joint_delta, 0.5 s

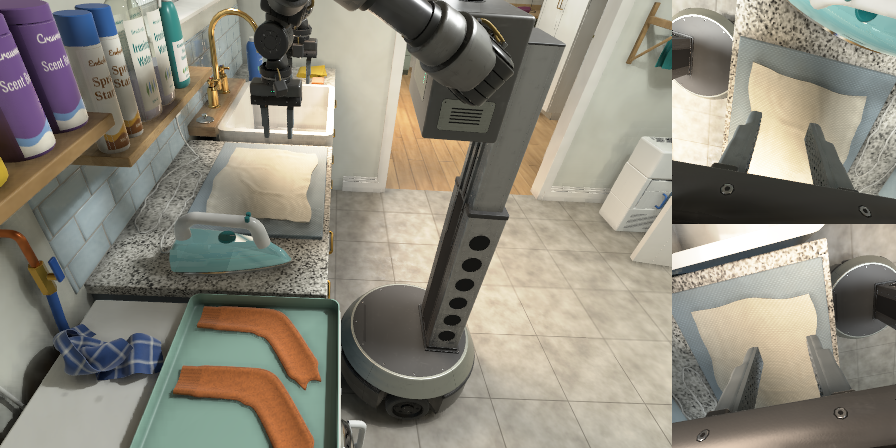R joints 124 31 -124 117 -64 19 79, 477 -237 283, 0 0 -100, -100 -6 0, 44. L joints 124 21 -124 116 -59 20 94, 471 172 282, 0 0 -100, 100 6 0, 44. Torso joints 851. Base. Camera 300 1041 681, 2 -80 -61, -100 -6 5

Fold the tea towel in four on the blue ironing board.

R319458464313555408379500 L325472457349531394390500 T499 B500500500
